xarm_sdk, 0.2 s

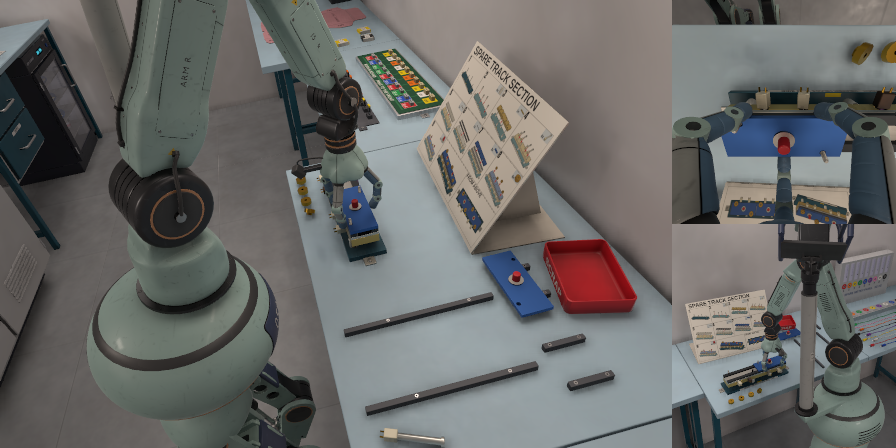R 288 159 73, 0 0 -100, 49 87 0, 80, tips 0 -48 146, 41 23 146, -42 24 147. Base. Camera 179 -620 677, 7 77 -63, 97 -20 -13
arm.set_servo_cartesian([287.7, 159.5, 73.4, 179.9, -0.2, 150.4])
arm.set_gripper_position(478)
arm.move_thumb(0.0, -48.4, 146.2)
arm.move_index(40.7, 22.9, 146.4)
arm.move_middle(-42.1, 24.5, 146.8)
base.move(0.0, 0.0, 0.0)

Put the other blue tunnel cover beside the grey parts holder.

arm.set_servo_cartesian([287.8, 159.4, 73.4, 179.9, -0.2, 150.3])
arm.set_gripper_position(450)
arm.move_thumb(0.0, -41.0, 146.3)
arm.move_index(40.7, 23.9, 146.4)
arm.move_middle(-42.1, 23.5, 146.8)
base.move(-0.2, 0.0, 0.0)
